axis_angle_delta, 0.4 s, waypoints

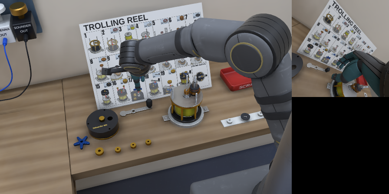R 501 236 995, 1 0 -100, 93 -36 1, 27, tips 13 20 105, 20 59 105, 6 59 105. Base. Camera -220 350 1658, 70 -13 -70, -23 -97 -6

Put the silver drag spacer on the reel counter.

position: -1.0 -17.2 2.4; rotation: 0.00 0.02 -1.00 22.7; gripper: 2.6; thumb: 0.0 0.1 0.0; index: 0.0 0.0 0.0; middle: 0.0 0.0 0.0
base: 0.0 0.0 0.0
